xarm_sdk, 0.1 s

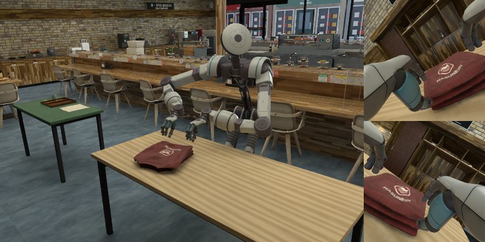R 670 -275 116, 52 7 -85, 84 11 53, 50, tips 21 23 153, 30 93 155, 6 94 155. L 643 -75 114, 52 6 -85, -85 -10 -52, 51, tips 21 -23 153, 30 -94 154, 6 -93 154. Base. Camera 2315 1165 909, -75 -59 -30, -61 79 -4
right.set_servo_cartesian([670.4, -274.7, 116.2, 148.2, -0.2, 97.3])
right.set_gripper_position(360)
right.move_thumb(21.3, 22.7, 153.0)
right.move_index(30.0, 93.3, 154.6)
right.move_middle(6.1, 93.6, 154.7)
left.set_servo_cartesian([643.0, -74.7, 114.0, -148.5, 0.0, -83.3])
left.set_gripper_position(361)
left.move_thumb(21.3, -22.6, 152.9)
left.move_index(30.0, -93.8, 154.0)
left.move_middle(5.8, -93.4, 154.4)
base.move(0.0, 0.0, 0.0)

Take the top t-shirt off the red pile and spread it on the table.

right.set_servo_cartesian([674.1, -276.3, 132.9, 152.0, 0.1, 97.3])
right.set_gripper_position(358)
right.move_thumb(21.4, 22.8, 153.0)
right.move_index(30.1, 93.1, 154.6)
right.move_middle(6.3, 93.6, 154.2)
left.set_servo_cartesian([645.9, -73.4, 130.4, -152.3, 0.2, -83.3])
left.set_gripper_position(359)
left.move_thumb(21.1, -22.7, 152.9)
left.move_index(30.0, -93.6, 154.0)
left.move_middle(5.8, -93.9, 154.5)
base.move(0.1, 0.0, 0.0)
